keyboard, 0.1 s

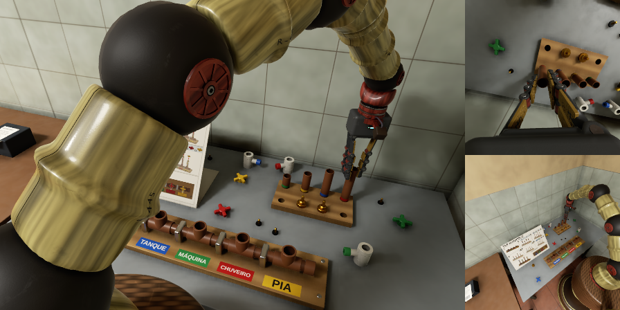R 351 508 673, -1 100 -1, -100 -1 4, 22. Base. Camera 638, 1 57 82, 100 -2 0

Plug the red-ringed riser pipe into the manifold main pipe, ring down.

> r4 x22
